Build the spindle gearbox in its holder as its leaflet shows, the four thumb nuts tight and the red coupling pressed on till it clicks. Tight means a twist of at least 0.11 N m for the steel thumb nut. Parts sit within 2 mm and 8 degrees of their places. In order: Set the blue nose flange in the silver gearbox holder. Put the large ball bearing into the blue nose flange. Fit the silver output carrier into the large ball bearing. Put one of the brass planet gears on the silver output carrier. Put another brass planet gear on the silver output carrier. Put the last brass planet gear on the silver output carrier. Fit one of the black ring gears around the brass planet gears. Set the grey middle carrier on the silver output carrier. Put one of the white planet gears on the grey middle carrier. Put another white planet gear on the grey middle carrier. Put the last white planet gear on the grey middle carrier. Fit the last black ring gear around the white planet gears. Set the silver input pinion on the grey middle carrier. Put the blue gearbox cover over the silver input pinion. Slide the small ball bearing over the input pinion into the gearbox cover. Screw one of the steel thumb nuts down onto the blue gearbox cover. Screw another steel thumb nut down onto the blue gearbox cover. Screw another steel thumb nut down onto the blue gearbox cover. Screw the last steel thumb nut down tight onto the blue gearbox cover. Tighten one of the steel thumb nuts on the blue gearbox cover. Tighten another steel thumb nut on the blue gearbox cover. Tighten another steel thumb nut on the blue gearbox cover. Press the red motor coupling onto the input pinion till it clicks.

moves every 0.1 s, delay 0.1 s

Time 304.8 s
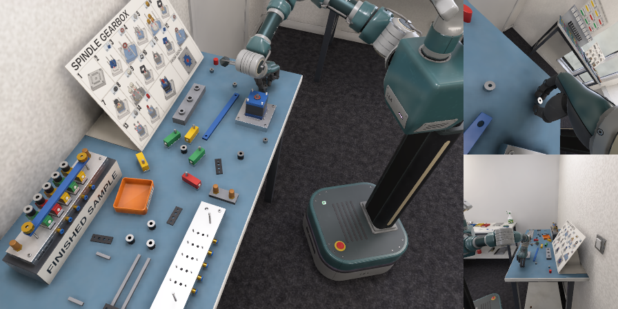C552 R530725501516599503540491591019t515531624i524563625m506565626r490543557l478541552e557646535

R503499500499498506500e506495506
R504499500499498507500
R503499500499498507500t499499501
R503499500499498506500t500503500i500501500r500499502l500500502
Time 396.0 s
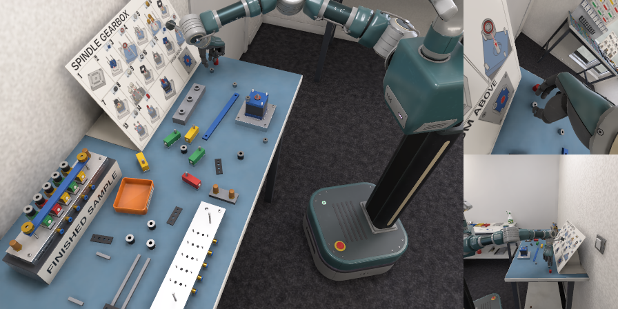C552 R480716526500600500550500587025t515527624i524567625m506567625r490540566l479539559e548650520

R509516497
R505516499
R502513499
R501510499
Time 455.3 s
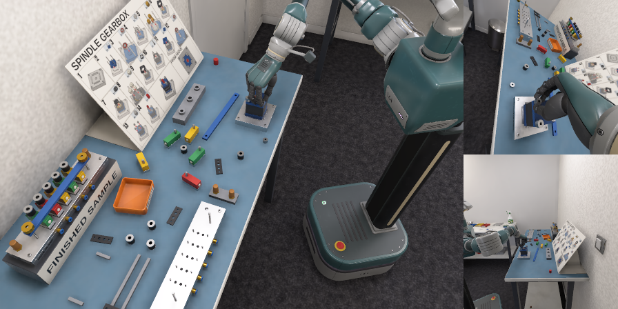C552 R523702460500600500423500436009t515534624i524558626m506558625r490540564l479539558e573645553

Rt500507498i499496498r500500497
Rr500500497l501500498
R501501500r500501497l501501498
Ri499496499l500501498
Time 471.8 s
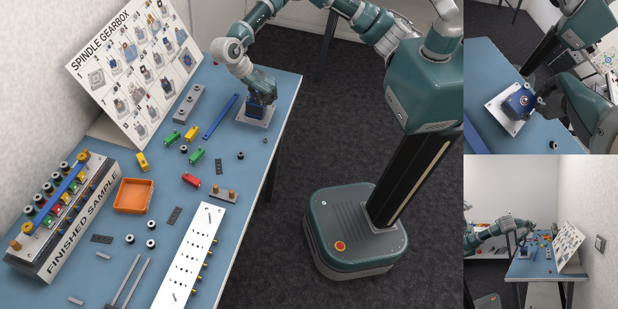C552 R523703460499600501599501487007t515537623i523560625m506558624r490543556l478542551e551634514

R501499501500561499500e521516555
R501498501500561500500t502507498i499494498m500494498
R502499500500560500500e530509550
R502499500500559500500e532507545
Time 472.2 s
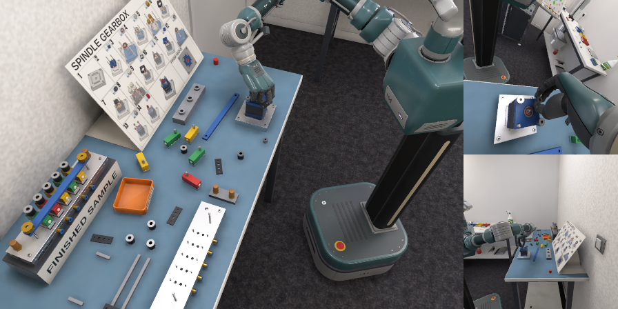C552 R523703461500600501558501418007t516538623i524561625m506558625r490543556l478542551e559638534

R502499499500557500500
R502499499500554500500e530489524
R502499499499548500500t501506498i499495499m500497499
R502499499499530500500t500502500i500499500m500499500
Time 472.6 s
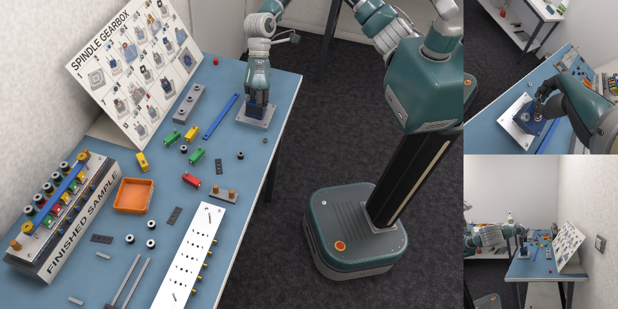C552 R523703461501600501486501401007t516536624i524560625m506557624r490543556l478542551e571637547

R501498499499508501500t500500499i500501500m500501500
R500498499500482501500t500499500i500502500m500501500
R500497499500463501500t501502500i500499500m500499500
R500497499500450500500t500501500i500500499m500500499
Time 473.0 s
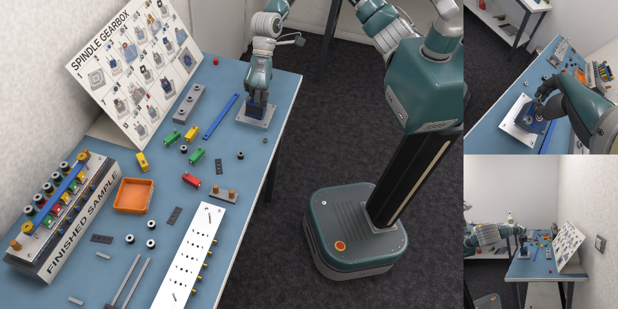C552 R523703461500600500484500401011t516534624i524562625m506558625r490543556l478542551e574635549

R500496499500444500500t500498500i500503500m500503500
R501495499499441500500t500496499i500505499m500506499e466510466
R501496499499440501500e467506460
R501497499499440501500i500501500m500503500r500499502l500499501e469504456
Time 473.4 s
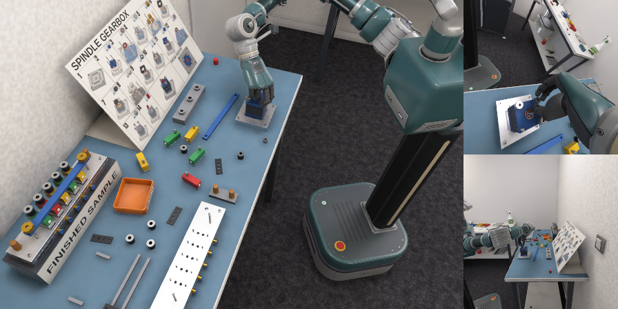C552 R523701461500600500557500418016t516532624i524565625m506562624r490543556l478542551e562643540

R500499499500440500500t499498501i500499501m500501501r500497503
R500500499500440500500t499498501m500501501r500497504l501498505
R501501499501440501500r500499506l501499504
R501500499501440501500r500500505e489490460
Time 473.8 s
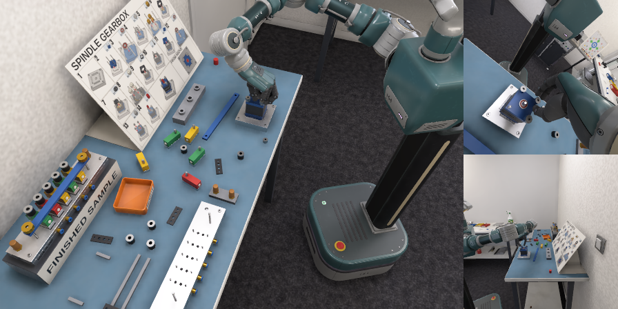C552 R523701460500600499599499486020t515530624i524565626m506564625r490540560l478540554e551645523

R501500499501441501500r500500504l500500502e496477461
R501500500501441501500e503467465
R502500501500440501500r500500502l500500502e506470474
R502499501500440501500e510470482
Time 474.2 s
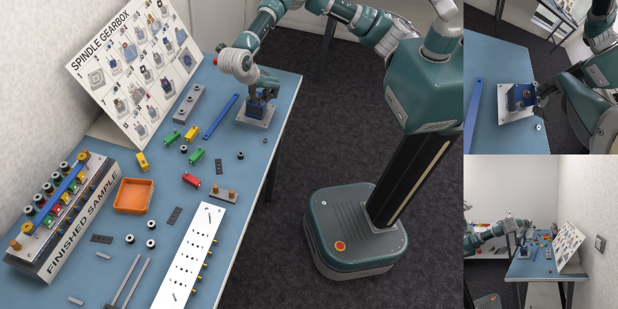C552 R523701460500600499578500563021t515529624i524565626m506565625r490540565l478539557e548638508

R501500500500440501500l500500502e510476492
R501500500500441501500
R502500500500441500500
R502500500499441500500e511492522
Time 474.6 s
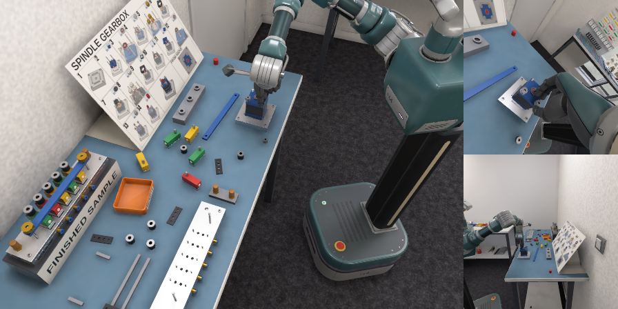C552 R523701460500600500507500600021t515529624i524565626m506565625r490540566l478539559e552628505

R502500500499440501500
R503500499499440501500
R503499499499441500500
R502500499499441500500
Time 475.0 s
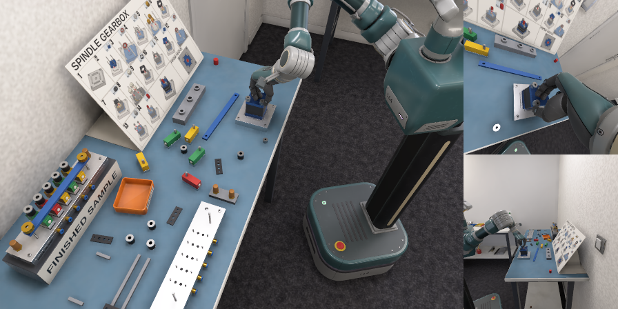C552 R523701460500600500431500573021t515529624i524565626m506564625r490540566l478539559e557626517

R501501499499441500500t500501500i500498500m500500501
R502501499499440501500t500503499m500499500
R502502499498440501500t500501500e529528555
R502503499498444500500t500504500i500494500m500495500
